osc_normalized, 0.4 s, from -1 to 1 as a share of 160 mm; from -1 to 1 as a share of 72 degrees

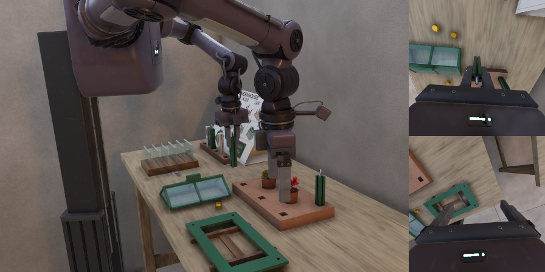R 407 -296 1082, 0 0 -100, 4 -100 0, 110. L 327 289 996, 0 0 -100, 92 40 0, 20. Base. Camera 308 -1023 1391, -6 96 -27, 100 4 -7

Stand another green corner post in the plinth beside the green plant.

[0.002, -0.009, -0.003, 0.000, 0.000, 0.000, -1.00, 0.154, -0.499, -0.116, 0.000, 0.000, 0.000, 1.00, 0.000, 0.000, 0.000]
